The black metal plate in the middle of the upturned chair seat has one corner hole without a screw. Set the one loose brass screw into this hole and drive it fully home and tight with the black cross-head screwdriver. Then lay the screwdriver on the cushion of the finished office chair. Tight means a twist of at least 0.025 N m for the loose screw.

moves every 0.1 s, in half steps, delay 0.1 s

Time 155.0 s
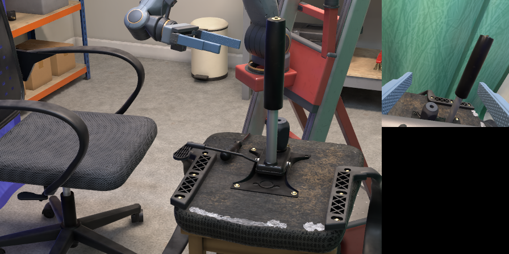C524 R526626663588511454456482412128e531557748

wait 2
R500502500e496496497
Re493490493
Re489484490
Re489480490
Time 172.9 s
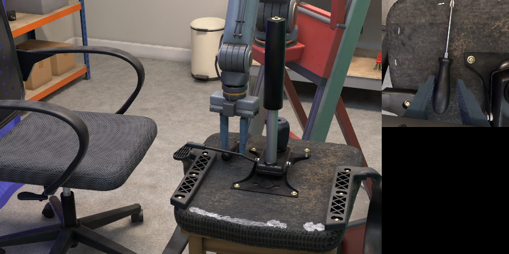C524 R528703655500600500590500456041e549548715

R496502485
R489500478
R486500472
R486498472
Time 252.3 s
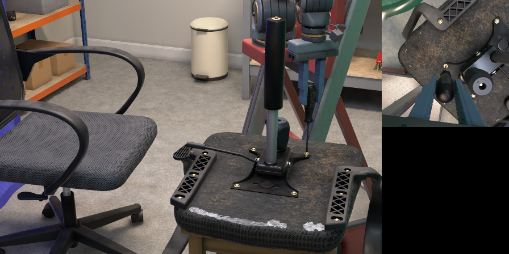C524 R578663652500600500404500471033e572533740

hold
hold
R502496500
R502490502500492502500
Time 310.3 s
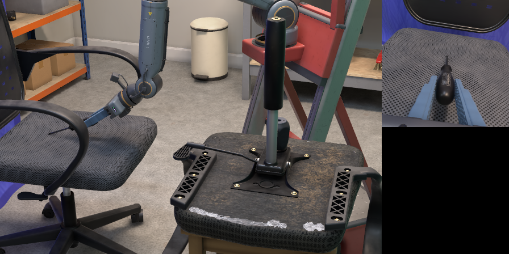C524 R407721752419556518522500598033e483579745

hold
hold
hold
hold
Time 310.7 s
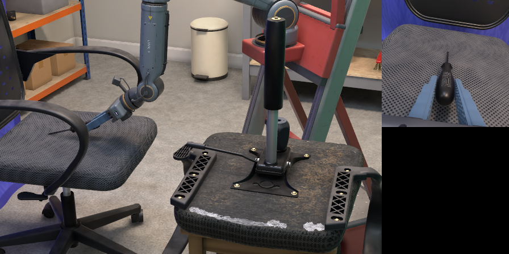C524 R408723752419556518522500598033e483579745

hold
R502504500500500502500
R502510500501500504500
R504518499503500507500
R504522499503500509500
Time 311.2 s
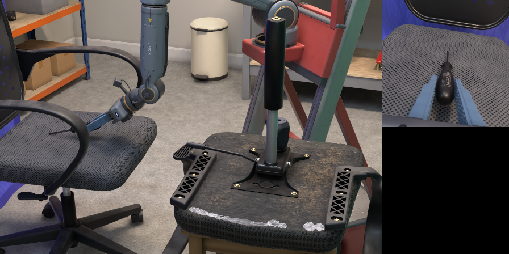C524 R408725752418554519522500598033e482582744

R504524501501500508500
R504524501501500508500
R504520501501500506500
R504514501501500506522
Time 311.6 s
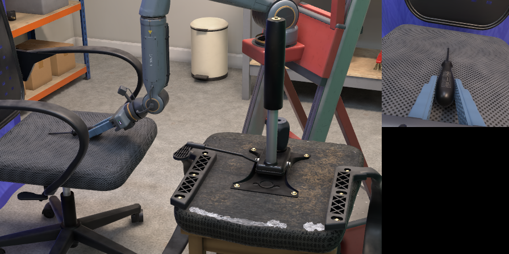C524 R409729752415549519522500598033e479589742

hold
hold
R502504500500500498500
hold
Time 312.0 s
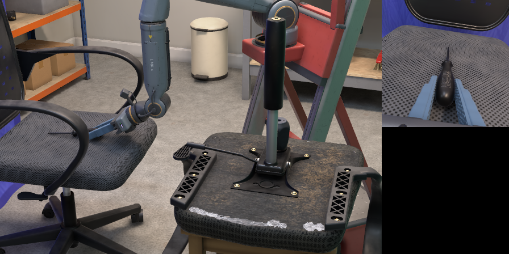C524 R409730752414546519522500598049e478592741

hold
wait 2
R504496499
R510488498498500498513
R517472497
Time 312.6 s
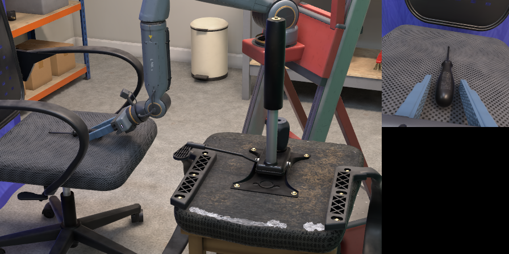C524 R410729752414547520522500598055e479590741

R523458495500500500540
R531442493500500498540
R538432490499500496540
R542422490497500493532
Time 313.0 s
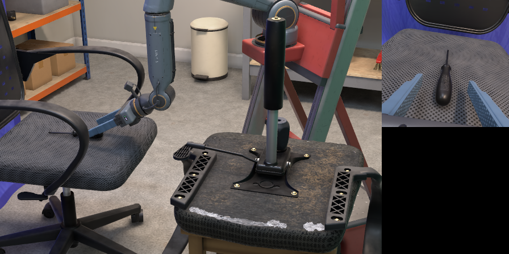C524 R416720751414548519522500598106e486578740

R542422490498500490500
R538426492498500490500
R532436491497500491500
R523454495499502494500
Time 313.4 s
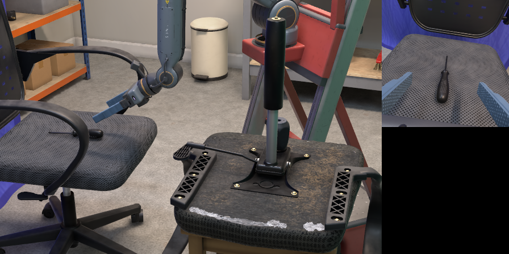C524 R423706749417553518521500598128e496564742

R517470497
R507486497500500498500
R502494498
hold
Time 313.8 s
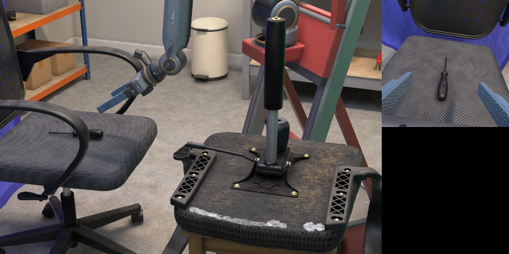C524 R427698748419556518522500598128e504556744

hold
hold
hold
hold
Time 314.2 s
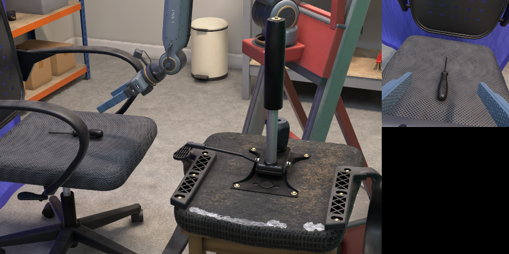C524 R427698748419556518522500598128e504556744

hold
hold
hold
hold
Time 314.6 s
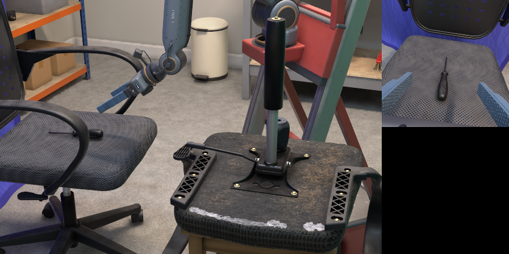C524 R427699748419556518522500598128e504556744

done
